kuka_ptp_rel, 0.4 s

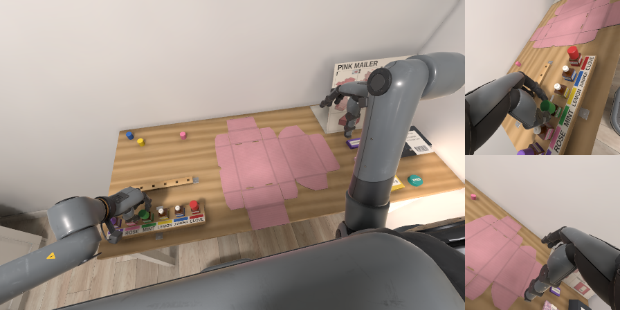R joints 6 16 24 138 26 -111 -2, 436 -381 321, 0 0 -100, 100 0 0, 96, tips 17 -13 122, 29 106 123, 6 107 125, -18 107 121. L joints 0 84 -52 134 22 -34 41, 370 229 94, -7 7 -100, -82 57 10, 10, tips 15 -28 123, 25 -63 125, 6 -45 64, -14 -42 57. Torso joints 770. Base. Camera 119 -15 712, 54 -12 -83, -21 -98 0

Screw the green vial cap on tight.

R: PTP_REL {A1 -0.02, A2 -0.02, A3 -0.03, A4 0.13, A5 -0.02, A6 -0.06, A7 0.04}
L: PTP_REL {A1 27.00, A2 3.40, A3 -17.39, A4 -2.57, A5 48.49, A6 3.24, A7 -60.48}
L: GRIP(0.0)
L: SET_thumb({thumb_x 1.1, thumb_y 0.4, thumb_z 0.0})
L: SET_ring({ring_x -0.2, ring_y -1.4, ring_z -0.1})
